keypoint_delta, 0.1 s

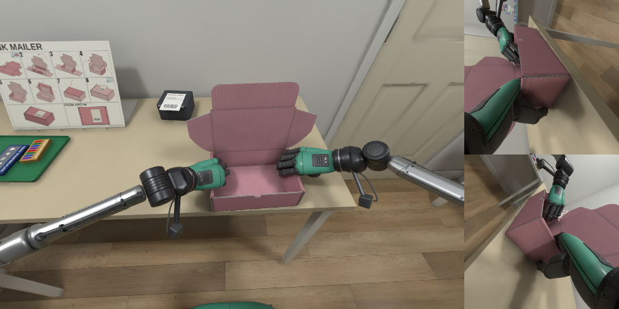R 183 487 363, -25 87 42, -97 -26 -6, 17, tips 15 44 122, 21 76 125, 4 77 125, -13 77 122, -27 77 109. L -58 487 346, -9 75 66, -99 1 -15, 5, tips 15 -41 124, 22 -60 125, 4 -63 123, -13 -63 121, -27 -62 109. Base. Head -2 41. Camera 1290, 0 74 67, 100 -1 0

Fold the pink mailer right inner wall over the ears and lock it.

R506502503488497497516505499t505520490i500483496m500491497r500494499l500495500 L497507500502499502492499501t503485494i498516494m500501500r500500500l500503500 E499500
